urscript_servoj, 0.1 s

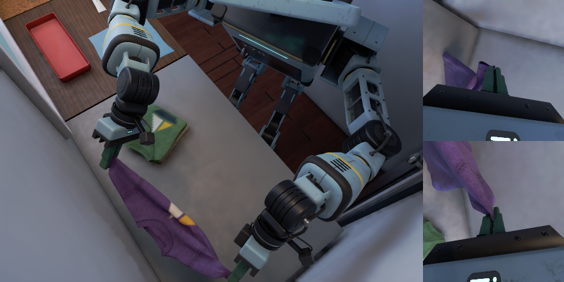R joints 145 17 -98 67 -106 73 -31, 737 -125 1114, 70 -6 -72, 71 -8 70, 4. L joints 134 28 -79 55 73 -69 -68, 787 260 1107, 69 -7 -72, 71 -8 70, 4. Torso joints 347. Base. Camera 847 218 1827, -37 -21 -90, -54 84 2
servoj([2.5309, 0.3049, -1.7066, 1.1687, -1.8433, 1.2731, -0.5484]) # right
rq_move(247) # right
servoj([2.3317, 0.4886, -1.3746, 0.9577, 1.2729, -1.2025, -1.1935]) # left
rq_move(246) # left
set_torso([0.347])
set_base([0.000, 0.000, 0.0000])

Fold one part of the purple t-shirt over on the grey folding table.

servoj([2.5184, 0.3054, -1.7194, 1.1841, -1.8660, 1.2681, -0.5097]) # right
rq_move(243) # right
servoj([2.3119, 0.4904, -1.3736, 0.9579, 1.2668, -1.1818, -1.2086]) # left
rq_move(255) # left
set_base([0.000, 0.000, -0.0001])
